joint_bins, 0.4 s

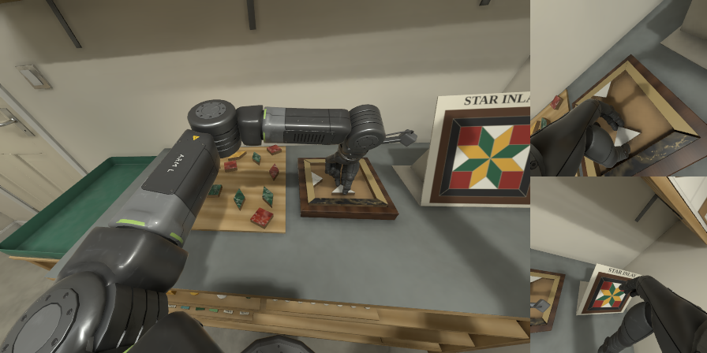R joints 133 18 -83 57 -95 95 -141, 600 -117 1228, 0 0 -100, 100 0 0, 96, tips 15 -12 123, 21 106 124, 4 106 125, -13 107 122, -28 104 102. L joints 109 26 -99 88 78 -87 92, 567 109 893, -23 -13 -97, -83 -49 26, 31, tips 15 -24 124, 23 -70 125, 7 -70 125, -10 -40 66, -22 -40 58. Torso joints 199. Base. Head 36 35. Camera 136 52 1290, 58 48 -66, 58 -81 -8

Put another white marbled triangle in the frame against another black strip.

128 128 128 128 128 128 128 255 128 128 128 128 128 128 128 128 128 128 128 128 128 128 128 132 127 125 139 131 127 139 81 128 128 128 128 128 128 128 128 128 128 128 128 128 128 129 128 128 128 128 128 128
